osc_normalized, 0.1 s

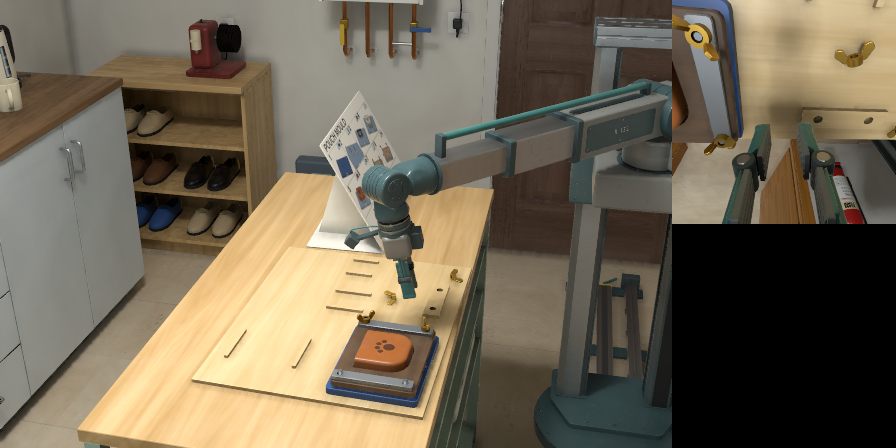R 604 -482 96, -8 20 -98, -99 -9 6, 25. Base. Camera 2163 -218 996, -87 -23 -43, -25 97 -2

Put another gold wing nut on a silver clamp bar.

[-0.102, -0.072, -0.010, 0.077, -0.002, 0.096, 0.48, 0.000, 0.000, 0.000]
